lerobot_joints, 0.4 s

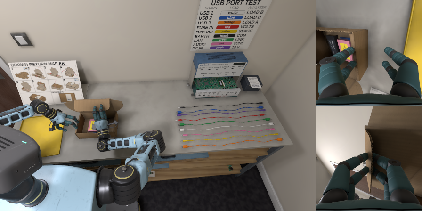R joints 56 29 -106 98 -65 -81 -65, 543 -40 1043, 91 19 36, 37 -2 -93, 0, tips 18 -7 130, 19 6 130, -19 7 131, -19 -6 130. L joints 84 47 -104 90 104 -57 -54, 501 149 924, 0 -38 -93, 2 93 -38, 64, tips 19 40 131, 19 -40 131, -19 -40 131, -19 40 131. Torso joints 764. Base. Camera -60 -315 1849, 59 -7 -80, -8 -100 3
{"right_j1.pos": 56.3, "right_j2.pos": 29.1, "right_j3.pos": -105.7, "right_j4.pos": 97.6, "right_j5.pos": -64.9, "right_j6.pos": -81.2, "right_j7.pos": -64.7, "right_grip.pos": 0, "right_thumb_x.pos": 18.5, "right_thumb_y.pos": -7.0, "right_thumb_z.pos": 129.9, "right_index_x.pos": 18.6, "right_index_y.pos": 5.8, "right_index_z.pos": 130.4, "right_middle_x.pos": -18.6, "right_middle_y.pos": 6.8, "right_middle_z.pos": 130.7, "right_ring_x.pos": -18.6, "right_ring_y.pos": -6.1, "right_ring_z.pos": 129.9, "left_j1.pos": 84.4, "left_j2.pos": 46.6, "left_j3.pos": -104.1, "left_j4.pos": 90.4, "left_j5.pos": 104.4, "left_j6.pos": -57.4, "left_j7.pos": -54.1, "left_grip.pos": 57, "left_thumb_x.pos": 18.8, "left_thumb_y.pos": 40.2, "left_thumb_z.pos": 130.8, "left_index_x.pos": 18.6, "left_index_y.pos": -39.9, "left_index_z.pos": 130.9, "left_middle_x.pos": -18.6, "left_middle_y.pos": -39.7, "left_middle_z.pos": 131.2, "left_ring_x.pos": -18.6, "left_ring_y.pos": 39.9, "left_ring_z.pos": 130.8, "t1.pos": 763.7, "forward.pos": 0.0, "left.pos": 0.0, "turn_left.pos": 0.0}

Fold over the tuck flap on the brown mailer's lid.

{"right_j1.pos": 56.1, "right_j2.pos": 29.0, "right_j3.pos": -105.5, "right_j4.pos": 97.4, "right_j5.pos": -64.2, "right_j6.pos": -80.8, "right_j7.pos": -64.3, "right_grip.pos": 0, "right_thumb_x.pos": 18.5, "right_thumb_y.pos": -1.6, "right_thumb_z.pos": 127.9, "right_index_x.pos": 18.6, "right_index_y.pos": -1.3, "right_index_z.pos": 126.3, "right_middle_x.pos": -18.6, "right_middle_y.pos": -1.9, "right_middle_z.pos": 126.5, "right_ring_x.pos": -18.6, "right_ring_y.pos": 0.8, "right_ring_z.pos": 126.9, "left_j1.pos": 84.4, "left_j2.pos": 46.3, "left_j3.pos": -104.2, "left_j4.pos": 90.1, "left_j5.pos": 104.3, "left_j6.pos": -57.5, "left_j7.pos": -54.1, "left_grip.pos": 45, "left_thumb_x.pos": 18.8, "left_thumb_y.pos": 35.2, "left_thumb_z.pos": 130.8, "left_index_x.pos": 18.6, "left_index_y.pos": -30.1, "left_index_z.pos": 131.3, "left_middle_x.pos": -18.6, "left_middle_y.pos": -34.8, "left_middle_z.pos": 131.2, "left_ring_x.pos": -18.6, "left_ring_y.pos": 34.9, "left_ring_z.pos": 130.8, "t1.pos": 763.5, "forward.pos": 0.0, "left.pos": 0.0, "turn_left.pos": 0.0}
